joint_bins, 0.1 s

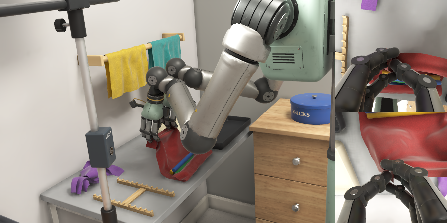R joints 23 1 -39 97 32 -106 -88, 551 -34 896, 21 1 -98, -9 100 -1, 0, tips 0 -8 144, 23 -7 143, 0 8 149, -23 -6 143. L joints 24 11 -44 101 54 -110 88, 542 100 892, 21 1 -98, 13 -99 2, 0, tips 0 7 144, 23 3 143, 0 -10 148, -23 7 143. Torso joints 802. Base. Camera -245 1092 1393, 55 -78 -31, -83 -55 -9

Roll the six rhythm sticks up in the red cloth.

127 135 121 138 131 126 133 0 128 128 128 128 128 128 128 128 128 128 128 128 127 133 124 137 128 126 133 0 128 128 128 128 128 128 128 128 128 128 128 128 128 128 128 128
